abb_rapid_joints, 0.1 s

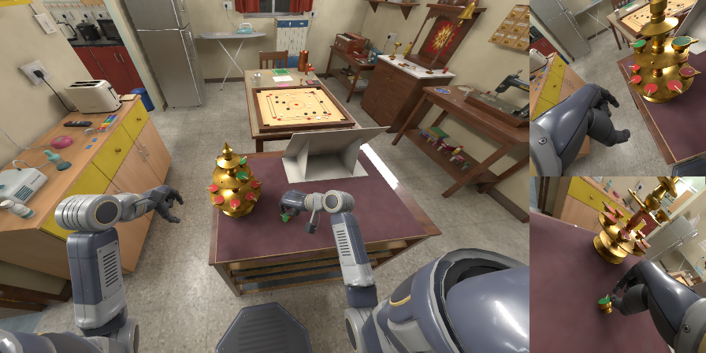R joints 64 9 -60 104 43 -75 -49, 454 -144 900, 14 11 -98, 67 72 18, 0, tips 15 36 123, 16 55 124, 6 44 73, -10 40 65, -21 40 59. L joints 56 25 -45 122 34 -98 16, 437 216 1027, 0 -26 -97, -100 -1 0, 32, tips 15 -14 124, 15 -79 126, 7 -43 74, -10 -40 66, -22 -39 60. Torso joints 649. Base. Head -8 48. Camera 111 -11 1509, 66 -9 -74, -14 -99 0
T_ROB_R: MoveAbsJ [64.2,9.1,-59.5,103.7,42.7,-75.3,-48.8], vmax, fine, tool0;
T_ROB_R: g_MoveTo 0.0;
T_ROB_R: Set_thumb [15.3,36.0,122.9];
T_ROB_R: Set_index [16.3,55.2,124.1];
T_ROB_R: Set_middle [6.4,43.7,73.4];
T_ROB_R: Set_ring [-9.8,40.1,65.4];
T_ROB_R: Set_little [-21.3,39.6,58.7];
T_ROB_L: MoveAbsJ [55.7,24.8,-45.0,122.1,33.6,-98.1,15.8], vmax, fine, tool0;
T_ROB_L: g_MoveTo 32.4;
T_ROB_L: Set_thumb [15.0,-13.9,124.4];
T_ROB_L: Set_index [15.4,-79.4,125.5];
T_ROB_L: Set_middle [6.6,-43.2,74.3];
T_ROB_L: Set_ring [-9.8,-40.2,66.0];
T_ROB_L: Set_little [-21.7,-38.9,59.9];
Set_torso [649.5];
Set_base [0.0,0.0,0.0];
Set_head [-8.1,47.9];

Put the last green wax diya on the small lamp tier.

T_ROB_R: MoveAbsJ [62.3,7.4,-59.5,105.7,35.7,-74.4,-38.1], vmax, fine, tool0;
T_ROB_R: Set_thumb [15.3,35.6,123.0];
T_ROB_R: Set_index [15.8,56.2,124.4];
T_ROB_R: Set_middle [6.3,43.9,73.8];
T_ROB_R: Set_ring [-9.8,40.0,65.8];
T_ROB_R: Set_little [-21.2,38.6,59.5];
T_ROB_L: g_MoveTo 32.7;
T_ROB_L: Set_thumb [15.1,-13.9,124.4];
T_ROB_L: Set_index [15.3,-80.1,125.5];
T_ROB_L: Set_middle [6.6,-43.2,74.4];
T_ROB_L: Set_ring [-10.1,-40.5,65.3];
T_ROB_L: Set_little [-21.4,-38.9,59.5];
Set_head [-8.0,47.9];
